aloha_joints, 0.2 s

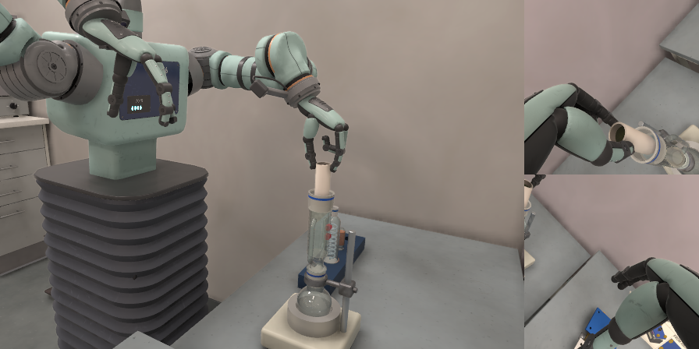R joints 15 136 -4 130 114 -45 60, 397 -319 444, 0 0 -100, 100 0 0, 81, tips 13 -10 103, 18 89 104, 3 90 105. L joints 89 20 -63 80 82 -108 108, 555 -62 349, 0 0 -100, -100 0 0, 12, tips 14 -21 105, 13 -56 106, 5 -37 57. Torso joints 276. Base. Camera 774 -661 496, -48 84 -26, 87 50 2
[1.560, 0.346, -1.100, 1.395, 1.432, -1.881, 1.893, 0.15, 0.014, -0.021, 0.105, 0.013, -0.056, 0.106, 0.005, -0.037, 0.057, 0.268, 2.372, -0.072, 2.272, 1.997, -0.791, 1.054, 1.00, 0.013, -0.010, 0.103, 0.018, 0.089, 0.104, 0.003, 0.090, 0.105, 0.276, 0.000, 0.000, 0.000]

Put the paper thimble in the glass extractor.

[1.525, 0.337, -1.120, 1.396, 1.383, -1.847, 1.890, 0.00, 0.013, -0.026, 0.104, 0.014, -0.050, 0.105, 0.005, -0.037, 0.058, 0.268, 2.372, -0.072, 2.272, 1.997, -0.791, 1.054, 1.00, 0.013, -0.010, 0.103, 0.018, 0.089, 0.104, 0.003, 0.090, 0.105, 0.276, 0.000, 0.000, 0.000]
